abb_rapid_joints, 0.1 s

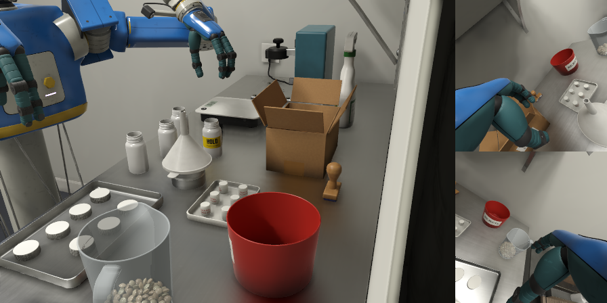R joints 94 75 -66 109 80 -80 57, 584 -192 289, 0 0 -100, 100 0 0, 96, tips 15 -12 123, 21 106 124, 4 106 125. L joints 46 72 -17 127 62 -92 56, 532 249 240, 12 -2 -99, -99 -5 -12, 60, tips 15 -9 124, 24 -84 125, 6 -84 125. Torso joints 619. Camera 1174 -379 454, -63 65 -42, 73 68 -4
T_ROB_R: MoveAbsJ [93.7,74.9,-66.5,109.1,80.4,-79.6,57.5], vmax, fine, tool0;
T_ROB_R: g_MoveTo 96.0;
T_ROB_R: Set_thumb [15.0,-12.0,123.1];
T_ROB_R: Set_index [21.2,105.6,124.3];
T_ROB_R: Set_middle [4.0,106.3,125.3];
T_ROB_L: MoveAbsJ [46.4,72.0,-17.1,127.0,61.9,-92.4,55.9], vmax, fine, tool0;
T_ROB_L: g_MoveTo 60.3;
T_ROB_L: Set_thumb [14.8,-9.0,123.9];
T_ROB_L: Set_index [24.0,-84.3,124.9];
T_ROB_L: Set_middle [6.3,-84.3,125.2];
Set_torso [619.5];

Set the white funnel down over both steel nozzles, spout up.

Stop;
